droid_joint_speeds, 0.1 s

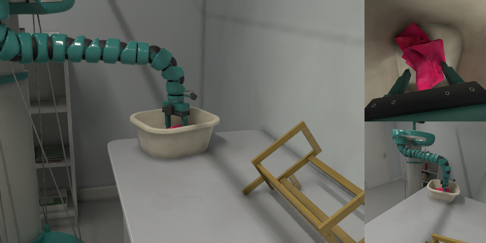R joints -75 29 19 -1 1 -28 139, 570 300 68, 1 0 -100, 98 -22 1, 77. Torso joints 644. Camera 1442 -1121 612, -49 82 -29, 86 51 1

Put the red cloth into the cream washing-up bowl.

[-0.03, 0.01, 0.03, -0.01, -0.01, 0.01, -0.02, 0.00, 0.000]
